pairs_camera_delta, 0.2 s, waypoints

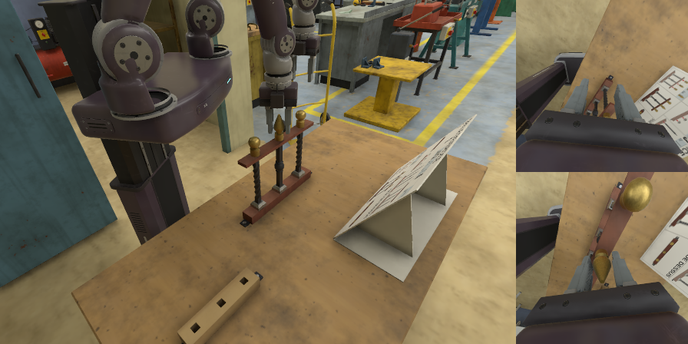R 59 -122 787, 6 80 60, 99 4 -16, 37. L 144 -315 936, 5 80 59, 92 20 -35, 48. Base. Camera 629, -5 -80 -60

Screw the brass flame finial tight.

R: position x=+0 y=+1 z=+0 rotation rx=-1.4 ry=-21.9 rz=-16.2 | base forward=+0 left=+0 turn_left=+0.0
